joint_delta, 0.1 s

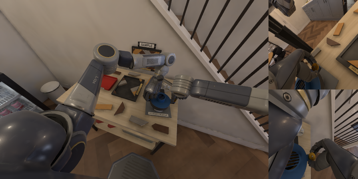R joints 24 105 -101 102 66 -85 106, 501 -87 113, 0 1 -100, 92 -40 0, 22, tips 15 28 124, 24 64 126, 6 65 125, -10 40 62, -21 40 56. L joints 3 101 -111 51 130 -113 -148, 467 64 115, 1 0 -100, 96 -27 1, 22, tips 14 -27 124, 24 -65 125, 7 -64 126, -10 -40 64, -22 -39 58. Torso joints 494. Base. Head 20 47. Camera 109 27 555, 64 24 -73, 34 -94 0

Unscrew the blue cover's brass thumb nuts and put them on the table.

R599493516548474662273485t501515496i499492498m500495498r500500498l500500498 L565497517523577576689485t502489497i499505499m500507497r500500497l501500498 B500500500 E499500
